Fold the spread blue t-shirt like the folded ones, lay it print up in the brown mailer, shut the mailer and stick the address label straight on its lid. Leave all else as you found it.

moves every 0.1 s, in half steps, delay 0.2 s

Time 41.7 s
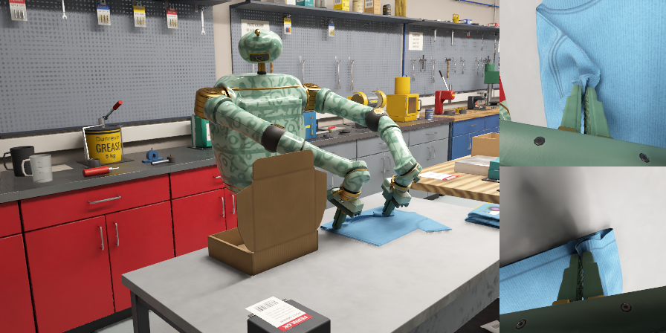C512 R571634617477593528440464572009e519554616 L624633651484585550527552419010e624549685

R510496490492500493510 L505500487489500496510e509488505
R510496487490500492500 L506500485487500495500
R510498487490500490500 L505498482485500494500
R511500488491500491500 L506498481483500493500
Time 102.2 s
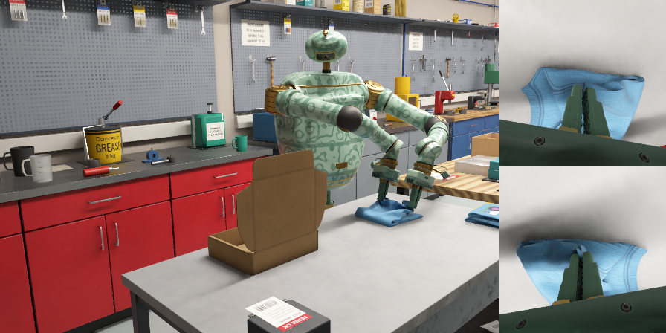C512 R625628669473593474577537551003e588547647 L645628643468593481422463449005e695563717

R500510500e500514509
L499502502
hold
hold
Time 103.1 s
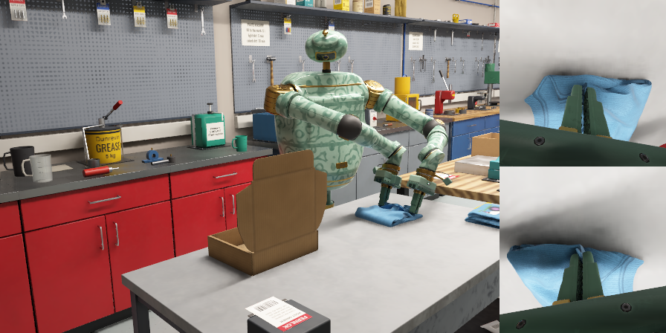C512 R627632670473592473577538551003e587552648 L646632644467592481423462449005e694564717

R514502503510500487500e480516487 L504502509510500487500
R514502503508500486500 L502504508510500487500
R514504503509500484500 L503504506510500487500
R512504502510500487509 L503506506510500487507
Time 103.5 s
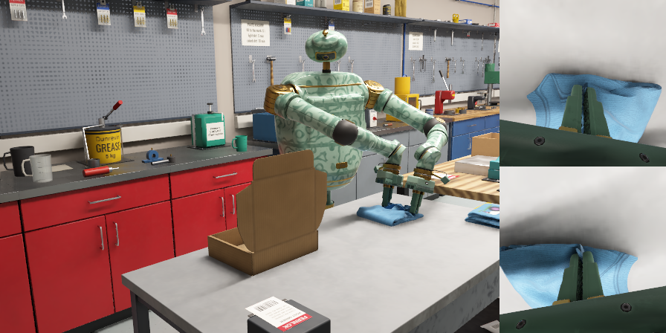C512 R630632670481596478580528553003e584555646 L647633645475596486420472447005e694563715

R510504503507500492500 L503504506
R508502507502500497519 L506502506502500497510
R510502508 L510500508
R510502508500500500525 L510500508500500500508
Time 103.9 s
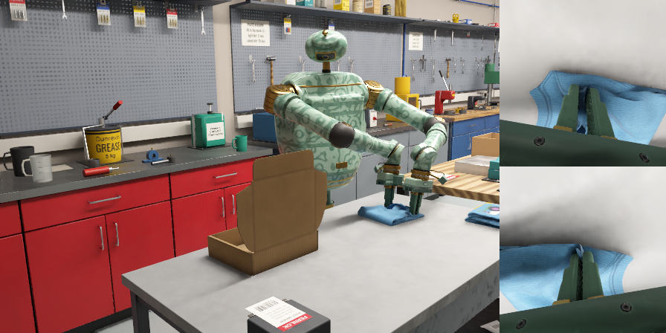C512 R633633671489598484582518554003e581557644 L648634647483598492418481446022e692562712

R508502507 L508502507
R506500506500500500505 L506502506500500500505
R507500504 L506500506
R505500503 L504500505
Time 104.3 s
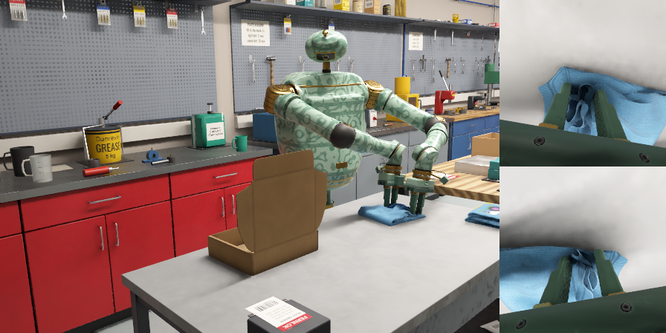C512 R635634672489598484582518554030e582558645 L650634648484598492418482446030e693562713

L503500502
hold
hold
hold
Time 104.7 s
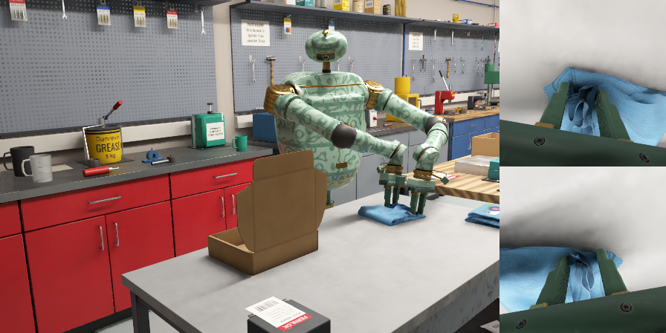C512 R636634673489598484582518554035e583558646 L651635649484598492418482446035e694562714

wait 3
R502494501501500498504 L500498500501500498504
R504490500501500498508 L502496501501500498508
R506494497501500498500 L503496502501500498500
R509500496501500498500 L505500503501500498500
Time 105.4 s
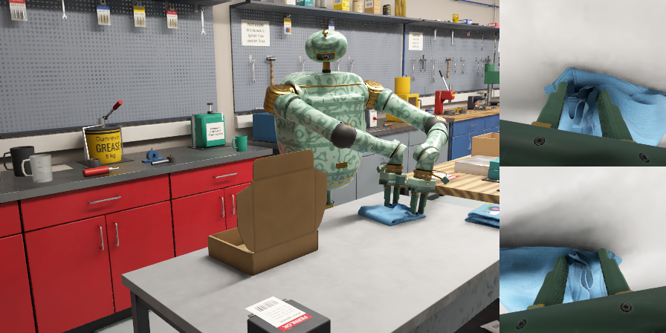C512 R636633673490598484582517554043e583557646 L651634648484598492418483446043e694561714

R505504498 L503502504
R502506501 L499504502501500498500
hold
L500500500
